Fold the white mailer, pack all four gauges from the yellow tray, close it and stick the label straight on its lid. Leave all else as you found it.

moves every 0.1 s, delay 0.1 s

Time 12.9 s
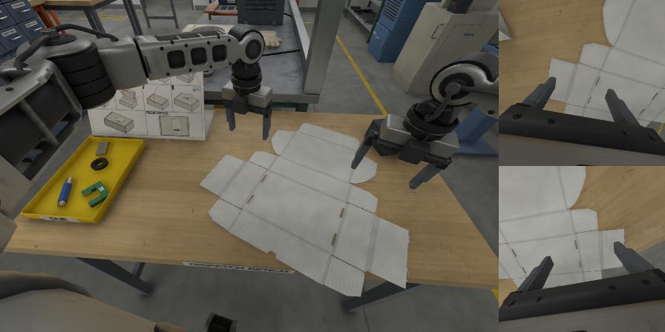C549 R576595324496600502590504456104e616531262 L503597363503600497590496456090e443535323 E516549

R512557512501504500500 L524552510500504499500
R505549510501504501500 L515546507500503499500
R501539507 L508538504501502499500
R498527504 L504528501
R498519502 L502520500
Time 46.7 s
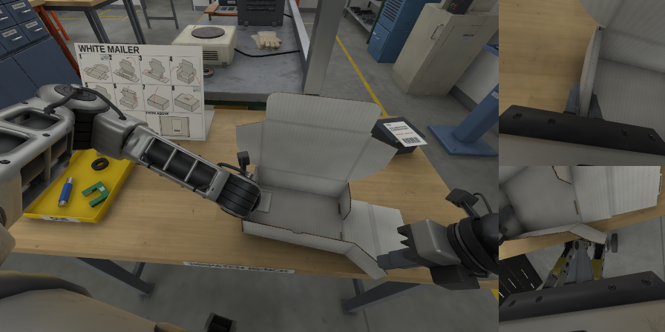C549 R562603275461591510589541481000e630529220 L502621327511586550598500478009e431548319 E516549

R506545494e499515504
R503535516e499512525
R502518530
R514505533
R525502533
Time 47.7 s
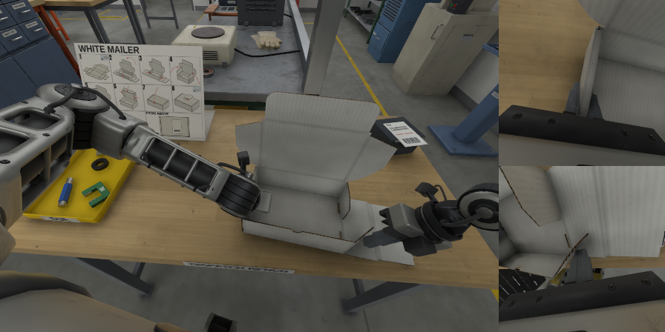C549 R565617298458591509588543481000e626535242 L502621327511586550598500478009e431548319 E516549

R474499527e487499535
R473499515
R473500499
R477501488
R480501485
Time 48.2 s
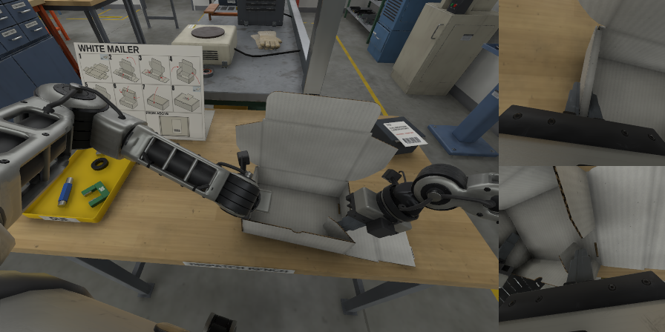C549 R551616302459591509589542481000e621535254 L502621327512586549597500477009e431548319 E516549

R478501485
R477501488
R484501494
R496501499
R517500511
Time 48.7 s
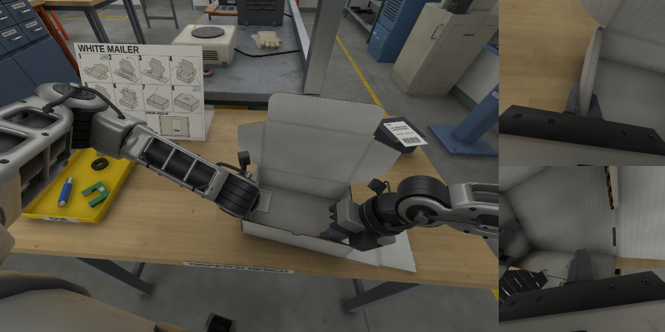C549 R543616298459591509589542481000e620535256 L503621326513586549597500475009e431547319 E516549

R537500522
R545499521
R546499512
R551498504499500499500e511496475
R557497499499500498500e511494472
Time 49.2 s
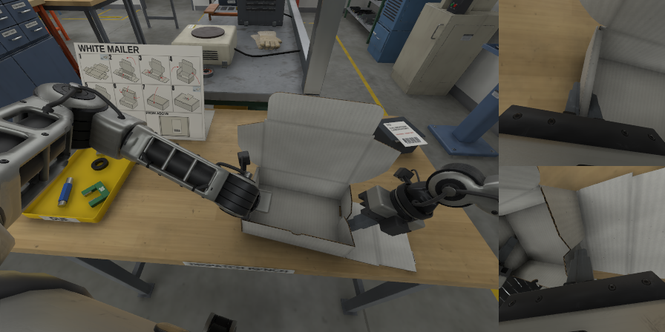C549 R566616305459591509589542481000e625534246 L503621327513586549597500476009e431548319 E516549

R561497497500500497500e510494471
R562499497e507497476
R558506498499500498500
R551512500499500498500
R538516501499500498500
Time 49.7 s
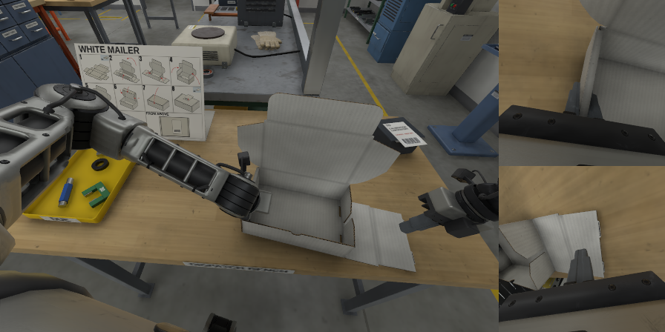C549 R597617304462592508590539481000e628534236 L503621327513586549597500476009e431548319 E516549

R525516502
R511511502
R503504501500500499500
R500501501
hold
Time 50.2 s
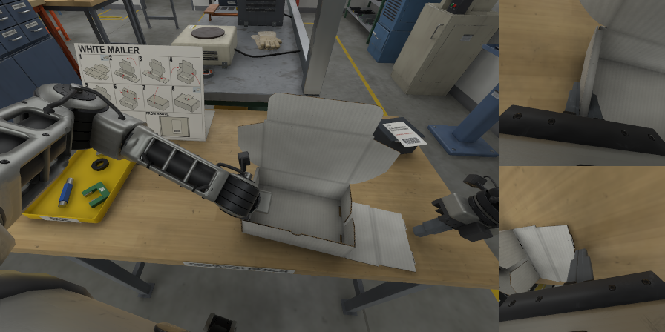C549 R603622304463593508591538480000e627536237 L503621327513586549597500476009e431548319 E516549

hold
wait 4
R499501498500501500500 L499506501501499498500
R499502495 L499504501500499496500
R499502493500502500500 L499504501500499494500
R498502494500502500500 L499504501499499494500
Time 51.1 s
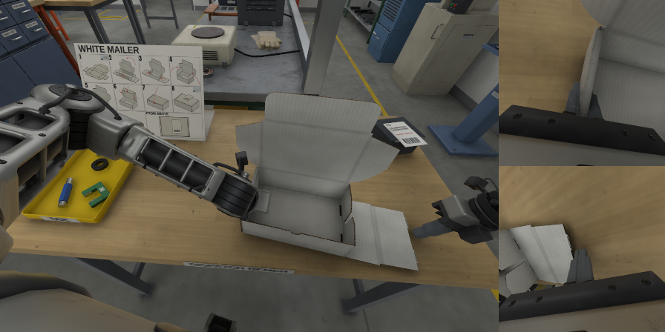C549 R603622302464593509590537479000e628536235 L502621326516586548597495476009e428548318 E516549

R495502497 L499504500500499496500
R492502501
R491501502 L500504500
R491499502
R494493502 L500504500501500502500
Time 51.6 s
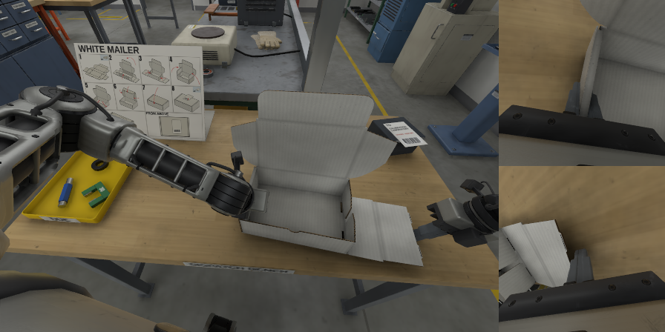C549 R599622302464593509590537478000e628536235 L502621326519586548597492477009e427548317 E516549

R496486502 L500504500502500504500
R495479502 L500505500502500505500
R491473503 L501506500502500505500
R485467504 L500507500
R479463506 L500508500
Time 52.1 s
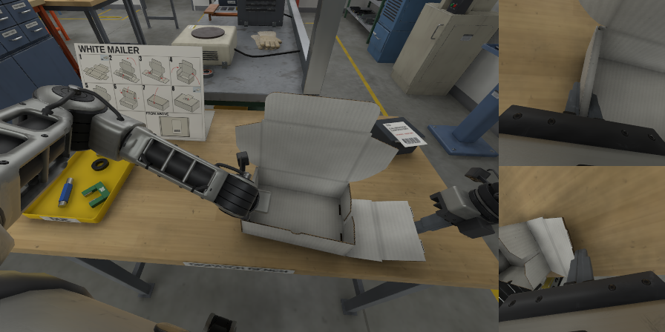C549 R595610303464593509590537478000e629532233 L502621327512586549597500477009e431548319 E516549

R471463508
R464466510
R459470511
R455475512 L500509501501500500500
R452484513
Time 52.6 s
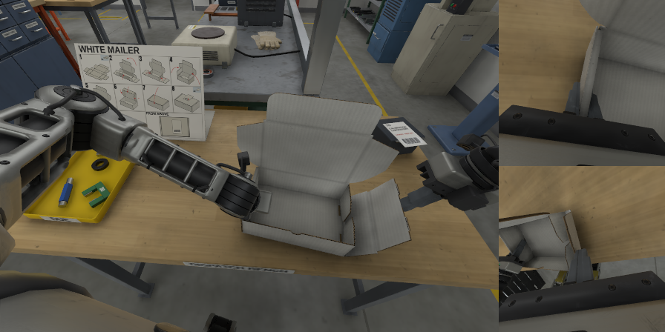C549 R575592308464593509590537478000e627527240 L502621327512586549597500477009e431548319 E516549

R453492513499500499500e488492534
R460497509498500492500
R471501504496500484540
R488508500495500482540
R501514499496500483540
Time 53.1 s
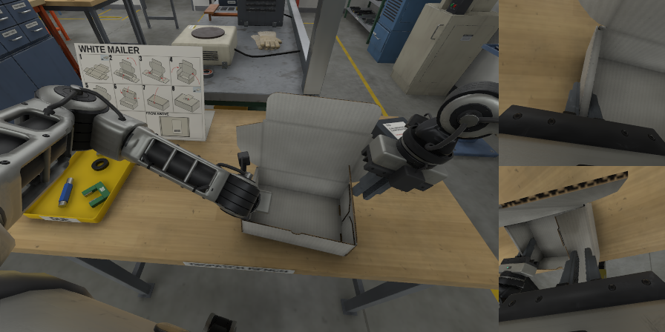C549 R558591311483598504596518477040e618522259 L503621327512586549597499477009e431548319 E516549

R504516500496500486538
R500518501496500488500
R493521503498500493500
R490525503500500496491
R492526504507500497500e493507509
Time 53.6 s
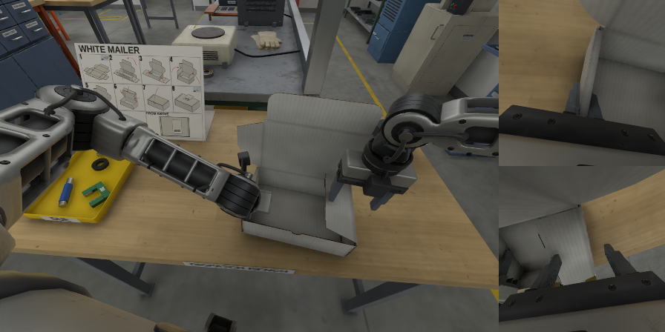C549 R556601312500600501597500476069e610523270 L502621327512586549597500477009e431548319 E516549

R495526504514500496500e497507504
R499523503517500496500e502507499
R502522502517500496490
R505520501518500496500
R507519501518499495485
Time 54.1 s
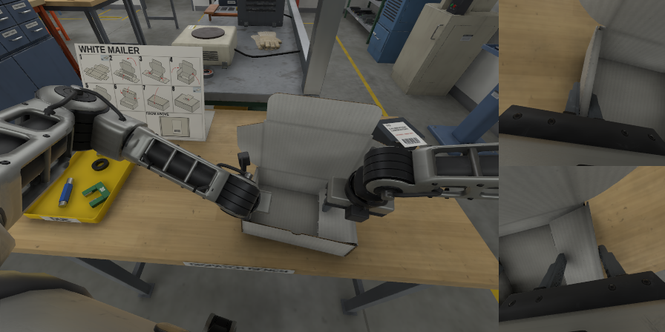C549 R556613313508595531597500476059e610529270 L502622327512586549597500477009e431548319 E516549

R509515501517499495500
R510512501515500496484
R509509500509501498500
R506507500503500499472
R507504499
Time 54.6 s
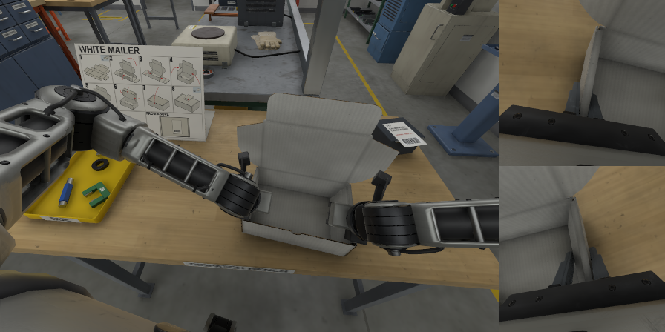C549 R559618313511585551597502476024e613535267 L503622327512586549597500477009e431548319 E516549

R507504499
R506504500
R504504500
hold
hold
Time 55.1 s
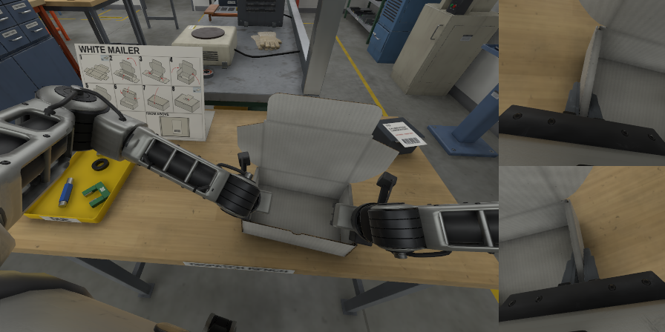C549 R561618312512585551597500476009e614535266 L503622327512586549597500477009e431548319 E516549

hold
R500507501499500500507
R500511501
R500515501
R500517501499500500507
R500519501
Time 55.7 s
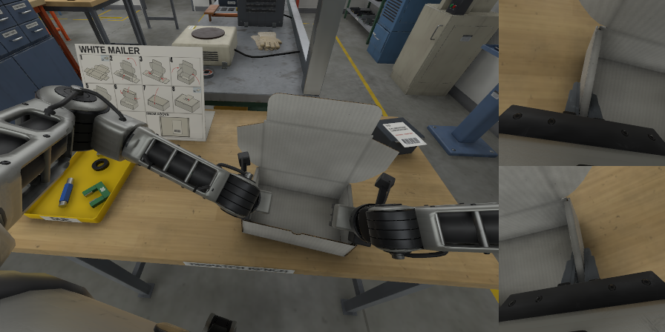C549 R561619312513585551597500476010e613537266 L503622327512586549597500477009e431548319 E516549

R500518501
R501515500499500501507
hold
hold
R500506501501500500490 L500504500
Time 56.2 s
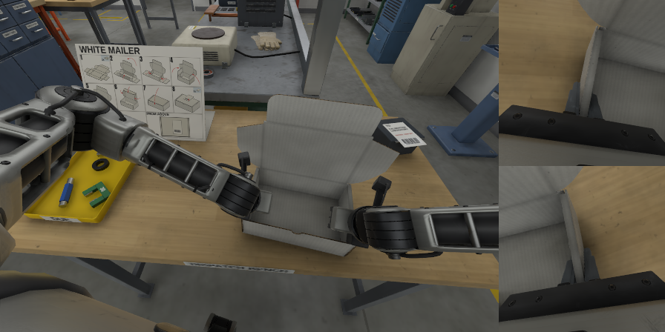C549 R561622312512586549597500476010e613537267 L503622327512586549597500477009e431549319 E516549

R500501500501500500526 L500501500501500500527
R500499500 L500499500
R500495500 L500495500
R500478501 L500479500
R501457501501501500500e506471494 L500459501e496477504
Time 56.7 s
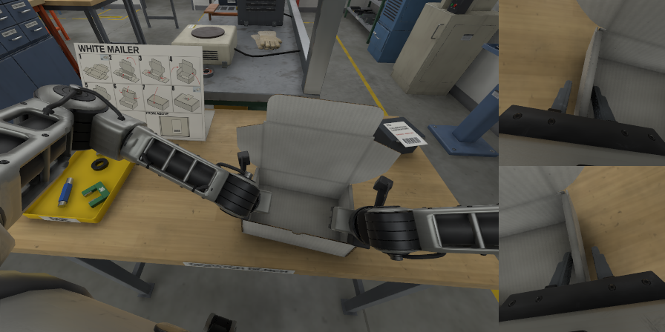C549 R561619311512586549597500476036e614534265 L502619326512586549597500477036e430547319 E516549

R507445499499503502500 L494446501499499500500e489465504
R513444497497506505500 L486445501495497501500
R518452495492513512500 L466464502480492504500
R521462494488521520500 L448487503467487506500
R524468494486525524500 L439501504473487503500
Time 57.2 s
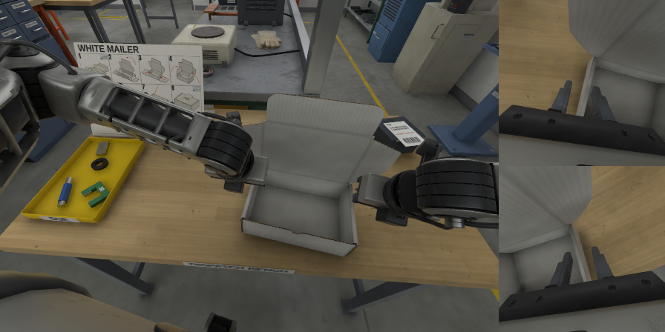C549 R566592310507591541592510462036e622518250 L492596327505594533599500485036e416531316 E516549

R527471493485525524500 L437506503486490501500
R528472492485525524500 L435509502495492501500e449499462
R528472494485526524505 L435510502499493501500e453499457
R525470499485525524500 L436509503500493500500e456500452
R520468506485525524500 L435509503500493500500e462499450
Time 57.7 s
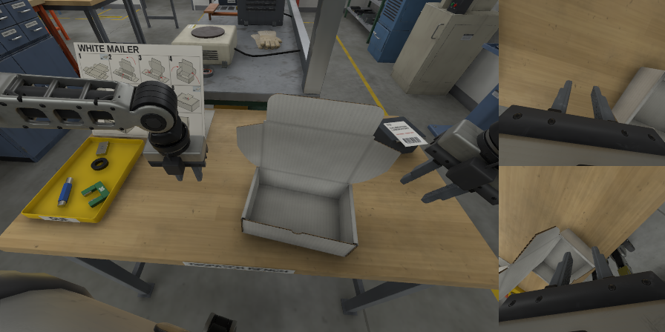C549 R581576306478596518554528420041e628519233 L458600328500599515600500502036e389531294 E516549

R511468515486525524500 L435510503500494501500
R503470523486525524500 L435510503501494501500
R497473529485525524500 L435510503501493500500
R494476530485525523500 L435509503501493500500
R493479528487522521500 L436509503500494501500
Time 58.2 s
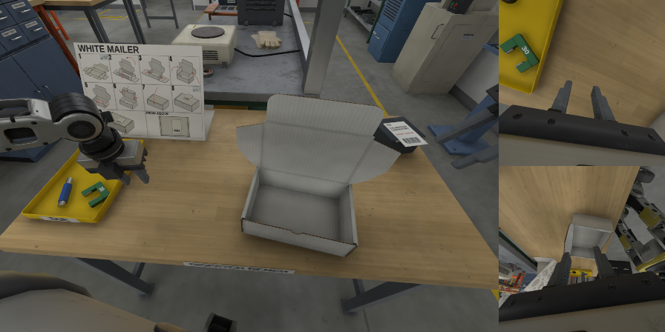C549 R585560317444582512500515401041e626517240 L423605330498599516599499514036e376530268 E516549

R494483523490518517500e495497514 L436509503500494501500
R497490514495511510500 L436509503501494500500
L436509503501493500500e496500481
L439508502501494501500e497502487
L445507503501495501500e498501493
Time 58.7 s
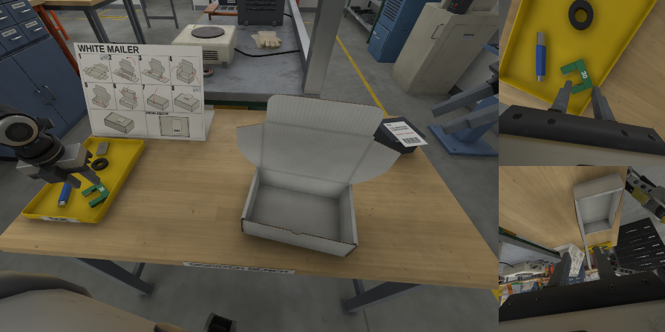C549 R583553325431571516477500403041e625517244 L388609331496599516597500525036e374529256 E516549

R499500500500500500500 L455506502500496500500e500500500
L467505502500496500500e500500502
R500501500 L483503501e500500502
Le500500500
hold
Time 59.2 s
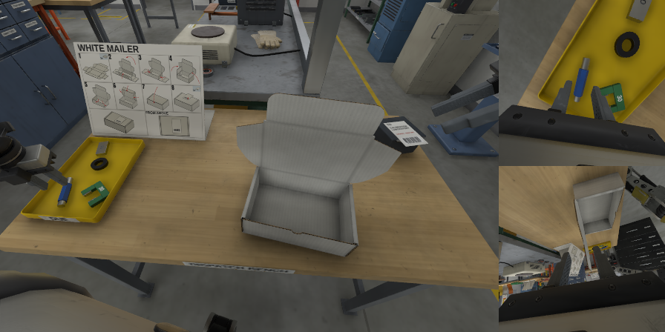C549 R582554325431571516477500403041e625517244 L371611332495599516595500531036e374529256 E516549

hold
L500511501500501500500
L501521502
L501523502
L500518501
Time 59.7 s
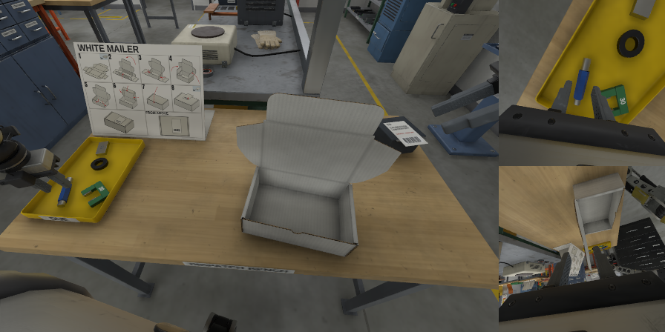C549 R582553325431571516477500403041e625517244 L371617332495599516595500530036e374529260 E516549

L500512500
L501507500
hold
hold
L499500500500500500464
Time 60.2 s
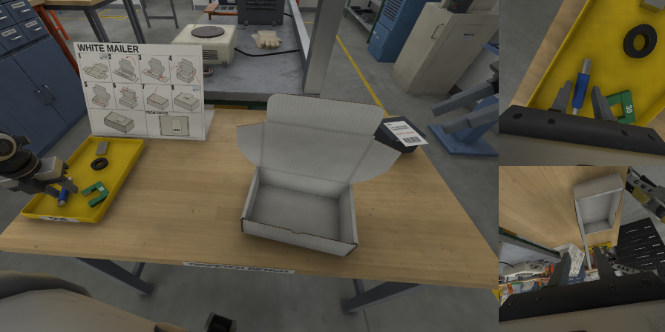C549 R582553325431571516477500403041e625517244 L371622332495599516595500530036e375530262 E516549

hold
hold
hold
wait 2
L502485500
L507469499500501500500
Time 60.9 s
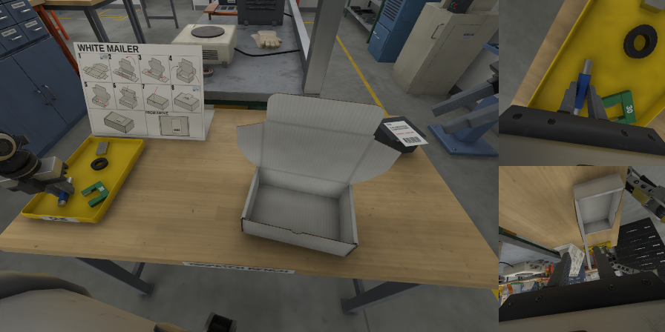C549 R582554325431571516477500403041e625517244 L371621332495599516595500530020e375529261 E516549

L525463499500503500500
Re500499500 L544467498500504500500e499501488
L557478498500506500500
L563488497500507500500
L566493496500507500500
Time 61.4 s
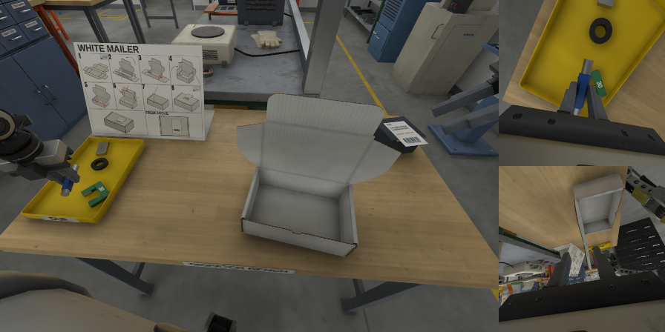C549 R582554325431571516477500403041e625517244 L391606331496598517597500523020e374529257 E516549

L566493497500507500500
L565493497500507500500
L565493497500507499500
L565493497500507499500
L565493497500507500500e517503547
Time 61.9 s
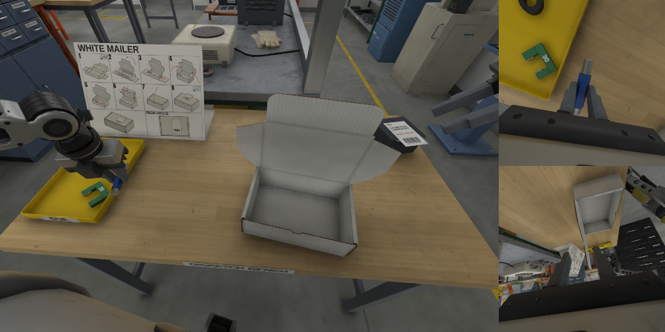C549 R582554325431571516477500403041e625517244 L426602330498598518599500511020e378530273 E516549

L565493497500507500500e524499552
L565492497500507500500e531500552
L565492497499507500500e536500552
L566493496499508499500
L565493497500508499500
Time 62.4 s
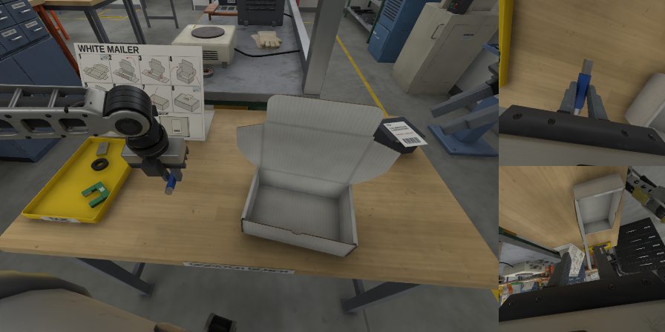C549 R582554325431571516477500403041e625517244 L461599328500599517600501497020e396531301 E516549

L565494495500507499500
L565496493500506500500e559500537
L565497490500505500500e562500531
L564499487501504499500e562503523
Re500501500 L564500485500504499500e563504517
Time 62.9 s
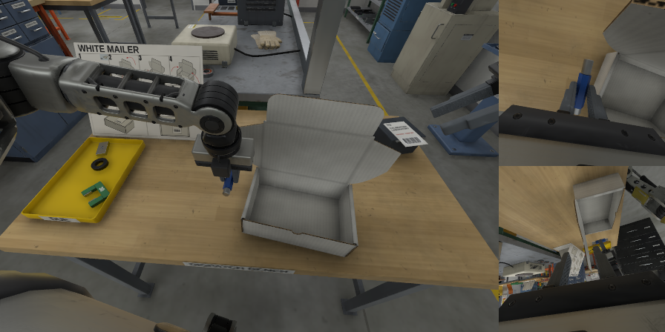C549 R582554325431571516477500403041e625516244 L496597325502599517599501486020e427532320 E516549

L564501485500504499500e565503511
L564501485500504500500
L564500485501504499500
L563503484500503499500
L560511485500503499500
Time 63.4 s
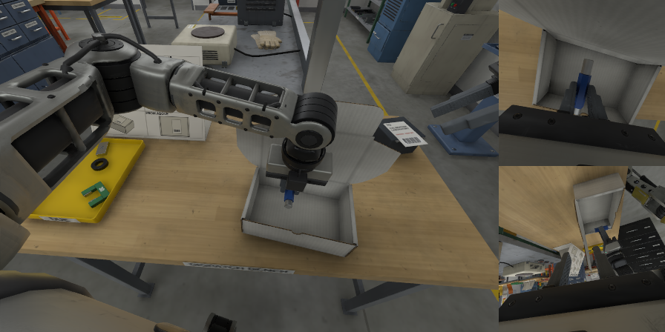C549 R582554325431571516477500403041e625517244 L530597316503599517598501480020e462535321 E516549

L553521487500503499500e551511484
L534536492
L515546497
L503543500
L500532501
